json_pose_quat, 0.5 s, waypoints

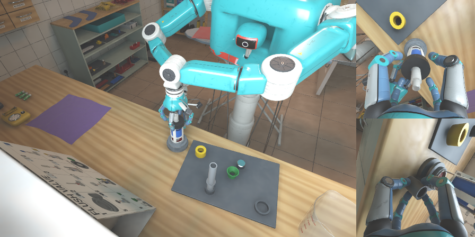R 460 -43 27, 50 41 -77, 85 -6 52, 32, tips 0 -23 121, 24 0 121, 0 23 121, -19 0 120. L 502 10 139, 1 0 -100, 84 54 1, 72, tips 0 42 123, 42 0 123, 0 -43 123, -42 0 123. Camera 843 444 677, -45 -56 -69, -76 65 -3
{"right": {"position": [0.460, -0.043, 0.027], "rotation": [0.044, 0.645, 0.684, 0.338], "gripper": 0.032, "thumb": [0.000, -0.023, 0.121], "index": [0.024, 0.000, 0.121], "middle": [0.000, 0.023, 0.121], "ring": [-0.019, 0.000, 0.120]}, "left": {"position": [0.502, 0.010, 0.139], "rotation": [0.002, 0.479, 0.878, 0.002], "gripper": 0.072, "thumb": [0.000, 0.042, 0.123], "index": [0.042, 0.000, 0.123], "middle": [0.000, -0.043, 0.123], "ring": [-0.042, 0.000, 0.123]}}

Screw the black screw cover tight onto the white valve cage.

{"right": {"position": [0.459, -0.042, 0.027], "rotation": [0.045, 0.640, 0.689, 0.338], "gripper": 0.017, "thumb": [0.000, -0.018, 0.119], "index": [0.014, -0.005, 0.117], "middle": [0.000, 0.014, 0.117], "ring": [-0.015, -0.001, 0.118]}, "left": {"position": [0.503, 0.010, 0.140], "rotation": [0.001, 0.490, 0.872, 0.002], "gripper": 0.039, "thumb": [0.000, 0.026, 0.121], "index": [0.022, 0.000, 0.120], "middle": [0.000, -0.023, 0.120], "ring": [-0.023, 0.000, 0.120]}}
